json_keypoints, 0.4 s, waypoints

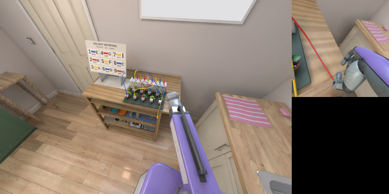R 584 215 973, -4 22 -98, 73 -66 -17, 8, tips 18 29 104, 18 67 105, 6 37 87, -8 32 78, -18 32 70. Base. Head 25 48. Camera 27 206 1678, 61 29 -74, 43 -90 0
{"arm": {"points": [588.8, 189.1, 1090.3, 573.9, 224.5, 975.8, 594.8, 205.8, 970.8], "thumb": [17.6, 28.5, 104.2], "index": [17.6, 67.4, 104.9], "middle": [6.3, 36.7, 86.8], "ring": [-8.4, 31.8, 78.5], "little": [-18.1, 32.3, 70.4]}, "base": [0.0, 0.0, 0.000], "head": [0.443, 0.837]}

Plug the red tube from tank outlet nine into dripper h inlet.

{"arm": {"points": [502.0, 178.8, 1032.6, 491.8, 193.7, 913.0, 504.1, 167.2, 912.3], "thumb": [16.9, 27.9, 104.2], "index": [17.3, 67.5, 104.9], "middle": [6.2, 36.2, 86.2], "ring": [-8.4, 31.7, 78.1], "little": [-17.8, 32.5, 70.9]}}
